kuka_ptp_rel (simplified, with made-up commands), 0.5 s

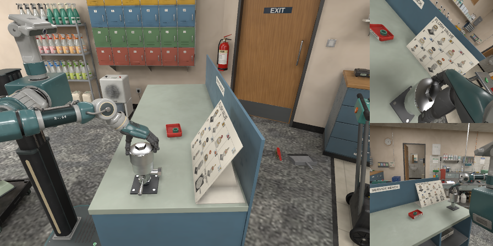R joints 128 69 -127 114 85 -50 27, 525 -240 184, 0 1 -100, 94 33 0, 89, tips 15 -5 125, 21 101 126, 3 96 125, -12 95 122, -28 104 102. Torso joints 693. Base. Camera 700 -909 648, 0 89 -46, 100 0 -1

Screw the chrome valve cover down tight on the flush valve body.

PTP_REL {A1 -8.29, A2 -11.45, A3 9.09, A4 3.21, A5 -16.97, A6 -31.67, A7 63.27}
GRIP(73.7)
